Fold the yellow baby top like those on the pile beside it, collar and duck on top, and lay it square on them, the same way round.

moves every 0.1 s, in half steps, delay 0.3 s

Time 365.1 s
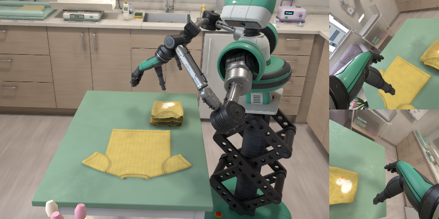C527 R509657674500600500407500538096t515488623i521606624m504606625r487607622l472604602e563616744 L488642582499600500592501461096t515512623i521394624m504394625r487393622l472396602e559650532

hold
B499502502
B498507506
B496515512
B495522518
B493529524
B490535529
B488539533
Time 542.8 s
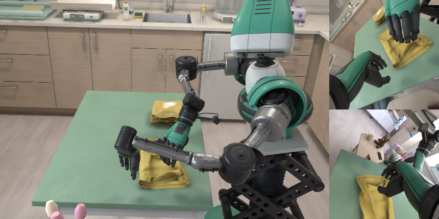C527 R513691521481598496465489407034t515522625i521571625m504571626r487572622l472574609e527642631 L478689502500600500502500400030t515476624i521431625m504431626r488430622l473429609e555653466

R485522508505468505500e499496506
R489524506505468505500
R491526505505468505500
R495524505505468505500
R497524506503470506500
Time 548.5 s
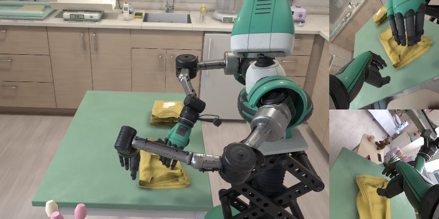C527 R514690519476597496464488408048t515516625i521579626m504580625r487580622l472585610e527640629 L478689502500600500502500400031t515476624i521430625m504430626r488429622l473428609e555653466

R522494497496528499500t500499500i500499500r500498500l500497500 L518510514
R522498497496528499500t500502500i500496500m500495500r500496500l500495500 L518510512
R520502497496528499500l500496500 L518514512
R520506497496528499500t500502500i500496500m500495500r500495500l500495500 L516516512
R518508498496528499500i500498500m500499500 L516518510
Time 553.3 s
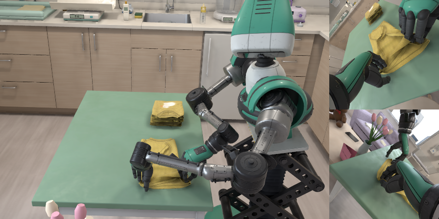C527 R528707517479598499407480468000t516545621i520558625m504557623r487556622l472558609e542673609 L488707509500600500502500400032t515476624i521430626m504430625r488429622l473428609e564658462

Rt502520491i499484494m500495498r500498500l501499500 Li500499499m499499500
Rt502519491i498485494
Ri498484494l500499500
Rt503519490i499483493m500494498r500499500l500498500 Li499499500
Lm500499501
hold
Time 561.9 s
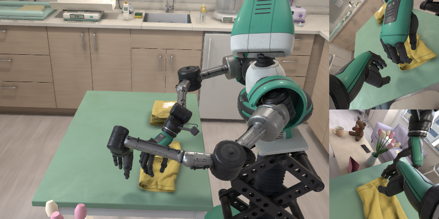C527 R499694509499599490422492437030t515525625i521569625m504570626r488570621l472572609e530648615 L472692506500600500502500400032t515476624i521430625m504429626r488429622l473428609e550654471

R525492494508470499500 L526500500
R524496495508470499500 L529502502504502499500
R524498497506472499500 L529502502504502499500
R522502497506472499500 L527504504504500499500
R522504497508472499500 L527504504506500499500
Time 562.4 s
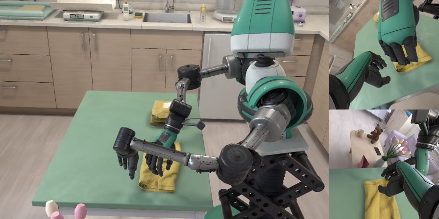C527 R506692508501600497442498418030t515525625i521569625m504570626r488570621l472572609e530647615 L478692507500600503501503400032t515476624i521430625m504429626r488429622l473428609e555655467

R520504495508472499500 L525506503
R518506496508472499500 L522506501504502499500
R516508496506472499500e502494488 L518508502504502499500
R514510496506472497500e502486486 L514508502506500499500
R510508497508472499500e504484483 L512508502504500499500
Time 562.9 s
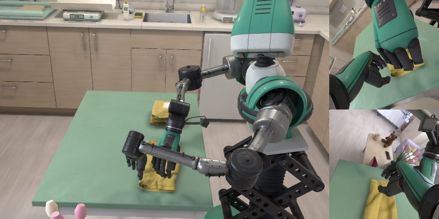C527 R511693507502600504465504406030t515525625i521569625m504570626r488570621l472572609e530647612 L485694507500600506501506400032t515476624i521430625m504429626r488429622l473428609e561656463

R510508497506472499500e505492481 L508508501504500501500
R508510499504482499500 L506508501
R506508499 L504506501502500500500
R502504500
L502500500
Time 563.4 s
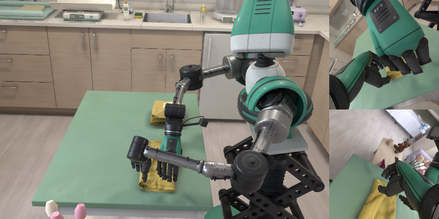C527 R514695507502599510488510401030t515525625i521569625m504570626r488570621l472572609e531645609 L487696508499600510500510400032t515476624i521430625m504429626r488429622l473428609e564656461

hold
hold
R498506500 L498506498t500501500i500499500l500499500
R496512499 L495512497
R496518499 L495518497
R496522499 L497522496
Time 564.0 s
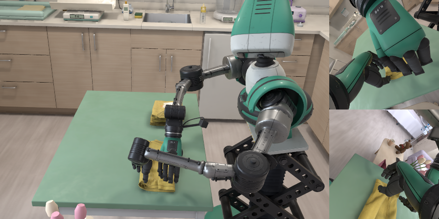C527 R514696506502599510489510401030t515525625i521569625m504570626r488570621l472572609e531645608 L488696508500599510500510401032t515476624i521430625m504429626r488429622l473428609e565656461

R494524499 L497526496e498502502
R496526499 L497526496e496502503
R498526498 L497524496e496504503
R498524498 L498526498
R500520500 L498520500
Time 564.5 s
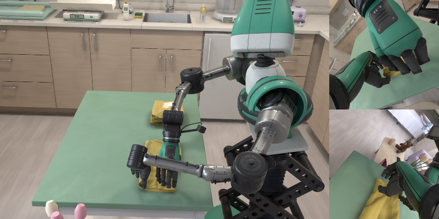C527 R513702506502599510488510401030t515525625i521569625m504570626r488570621l472572609e532648607 L486702507500599510500510401033t515477624i521429625m504429626r488429622l472427609e564658462

R500516500 L500516500
R500510500
L502508500
Lm500500499
R498500500
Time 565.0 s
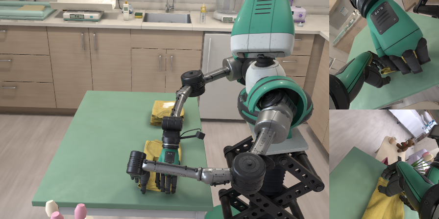C527 R513707506502599510489510401030t515525625i521569625m504570626r488570621l472572609e533651606 L486707506499599510500510401033t515477624i521429625m504429626r488429622l472427609e564659463

hold
hold
R498500500
hold
Lt501501501m500500501
R498500500
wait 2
Rt500504500i500498500m500499500r500495500l500495500 L500508502t501498500m500501500r500503500l500504500
R500502502t501510498i500495499m500497499r500494500l500494500 Lt501493499i500502500m500502500r500505500l500506500
R501502504t502519495i500491498m500494498l501494500 L501506504t501483496i500507499m500505499r500505500
R499502504t503526490i500486496m500492497r500496500l501496500 L501506506t502480494i500509498m500505498
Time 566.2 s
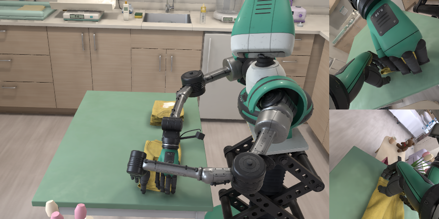C527 R512708506502600510488510401030t515525625i521569625m504569626r488570621l472572609e533651607 L486707506499600510500510400033t515477625i521429625m504429626r488429622l472427609e563659463

R499500504t502523490i499487496m500493498 L501504506t502477492i500512497m500507498r500503500l500502500
R501498504t501514494i499491497m500494499r500497500l500497500 L503502506t502480492i500512496m500507498r500503500l500503500
R503498504i499492497r500497500 L503502506t501487495m500506499
R501500506t502507498i500490497m500496500r500497500l500497500 L501502504t501488495i500510497m500506499r500503500l500503500
R501500506t502508497m500497500r500497500l500497500 L501500504i499511497r500503500l500503500
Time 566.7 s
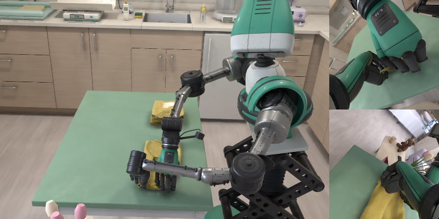C527 R512708507502600510488510401000t516551616i521557623m504560623r488562621l473564609e533651608 L486708508500599510500510401002t517455619i521439623m504436623r488436622l472433609e563659463

R501500504i500489497m500497500r500497500l500497500 L501500506t501487494i499512497m500505499r500503500l500503500
R501498504t502509496i499488496m500496499r500497500l500497500 Lt501486494i499513496m501506499r500503500l500503500
Rt502508497r500497500l500497500 L501502504t501485493i500513496
Rt502505499i499490497m500498500 Li500514496m500506499r500502500l500502500
Rt502507497i500489496r500498500l500498500 L500502502t501484492i500515495r500502500l500502500
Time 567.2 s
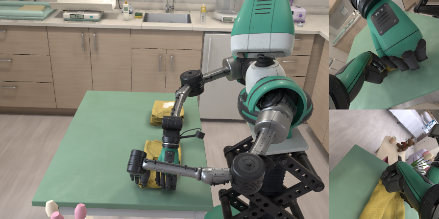C527 R512708508502600510488510401000t516552617i521558624m504556623r488558622l473560609e532651609 L486707509500599510500510401000t517454619i520439624m504440623r488440622l472438609e563660463

Rt502508497i500488496m500497500r500498500l500498500 Lm500506498r500502500
Rt502511495i499486495m501496499l500498500 Lt501482492i499515495r500502500l500502500
Rt503513493i498485494m501496498
Rt503514493i498484494m500495498r500498500l500498500 Li499516494m500506498r500501500
Rl500499500 Lt502482491i500517494m500507498r500501500l501501500
Lr500501500
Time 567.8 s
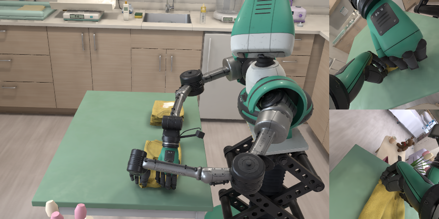C527 R512708508502599510488510401000t516552619i521557625m504554624r488553622l472555609e532651609 L486707509500599510500510401000t517454620i520439625m504442624r488444622l472442609e563660463

Rt503515492i500483493m501495498r500499500l500499500 Lt502481490r500501500l500501500
Li499517493m501507497r500501500l500501500
Lr500501500l500501500
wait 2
R501490504 L500494502
R501480506498500500500 L501484506498502500500
R501474508496500501500 L501474508496500501500
R501470510494500501500 L501470510494500499500
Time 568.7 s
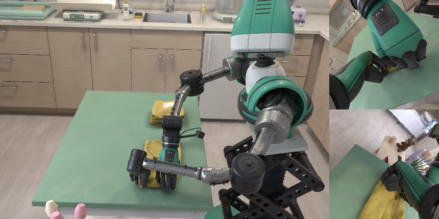C527 R512707509502599510489510401000t515552619i520557625m504553624r488551622l472553609e532651610 L486707509500599510500510401000t518454621i521439625m504443624r488446622l473444609e563659463

R502468514494500499500 L502468512494500499500
R500468516494500499500t500491505i501495500m500497501r500496500l500496500e488486528 L502468514494500501500
R500468518494500499500 L502466518494500501500i499518493m500507497
R501466522494500501500t500494505i501493500m500496501 L503466522492500499500
R502466528492500501500t500498502i500491498m500495500 L502466526492500499500t501480490
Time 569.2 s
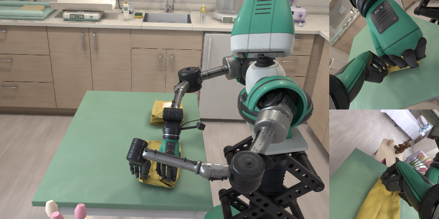C527 R513699511501600505488505401000t515550620i520557626m504552625r488550622l472552609e530649616 L486699512500600506500506400000t518454621i521439625m504443624r488446622l473444609e562657463

R502468528492500499500t500501501i500491498 L502468528494500501500r500501500l500501500
R500482516t500507497i499491497m500497498 L500482518496500501500
Rt500499500i499497499m500502499r500504500l500504500 L501494506
hold
Rt500500499r500503500
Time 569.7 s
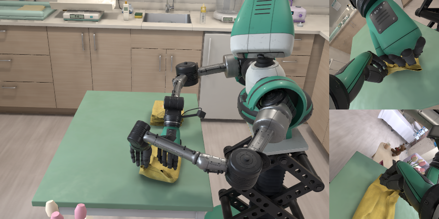C527 R513692517501600499488499401000t515544625i522552626m504548626r488547622l472549609e528647625 L487692518499600500500500400000t518454621i521439626m504444624r488447622l472445609e560656464

hold
R500498502t500503498i500498499m500499499 L500500502
Rt501504499
hold
Rt501505499
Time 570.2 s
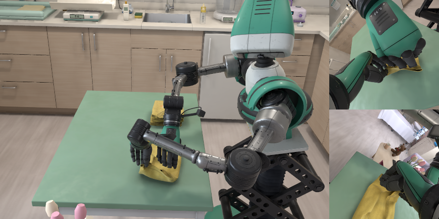C527 R513692517502600499488499401000t514542624i521551626m504550625r488551622l472553609e528647625 L487692517500600500500500400000t518454621i521439626m504444624r488447622l472445609e560656464

Rt501504498
hold
Ri501500500
Rt501505499i501499500m500499500
R500498498t500504499i500501500m501500500r500501500l500501500
R501494494502500502500t500498499i501506501m500504500r500504500l500504500
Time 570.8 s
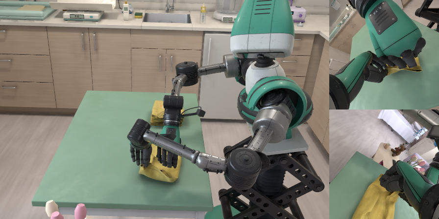C527 R513692517502600499488499401000t514541624i521550625m504550625r488551622l472553609e528647625 L487692518500600500500500400000t518454621i521439626m504444624r488447622l472445609e560656464

R501490490505500503500t500495500i500506500m500506500r500505500l500505500
R500490486505500505500t500488500i500508499m500511500r500510500l500509500
R498490484507502505500t500495501i500509501m500505501r500504500l500504500
R498492484507502507500t500493500i500510499m500507500r500507500l500507500
R498494484507500507500t500498500i500506499m500503500r500503500l500503500
